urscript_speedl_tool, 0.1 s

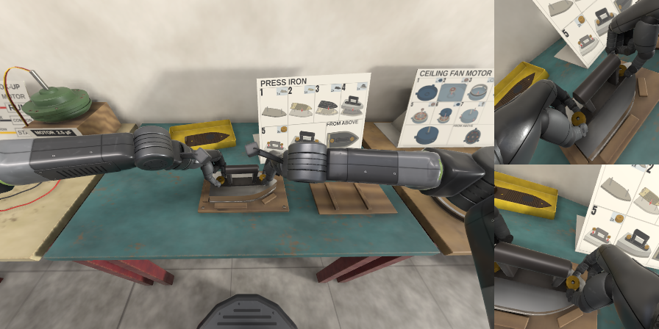R 54 409 326, -29 96 3, 14 1 99, 9, tips 14 30 124, 16 64 125, 7 44 65, -10 41 58, -21 40 53. L -83 408 319, 25 96 -12, -40 -1 -92, 8, tips 16 -31 124, 15 -64 125, 7 -44 66, -9 -40 58, -21 -39 53. Base. Head 0 37. Camera 480, 0 73 68, 100 0 0

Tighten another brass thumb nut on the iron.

speedl(in_tool([0.002, -0.003, 0.001, -0.59, 0.01, 1.80]), a=5) # right
rq_move(255) # right
set_thumb([0.005, -0.010, 0.011]) # right
set_index([-0.003, 0.022, 0.009]) # right
set_middle([0.000, 0.000, 0.000]) # right
set_ring([0.000, 0.000, 0.000]) # right
set_little([0.000, 0.000, 0.000]) # right
speedl(in_tool([-0.006, -0.003, -0.003, -0.29, 0.00, 0.98]), a=5) # left
rq_move(255) # left
set_thumb([0.000, 0.022, 0.009]) # left
set_index([-0.004, -0.019, 0.003]) # left
set_middle([0.000, 0.000, 0.000]) # left
set_ring([0.000, 0.000, 0.000]) # left
set_little([0.000, 0.000, 0.000]) # left
set_base([0.000, 0.000, 0.00])
set_head([0.00, 0.00])
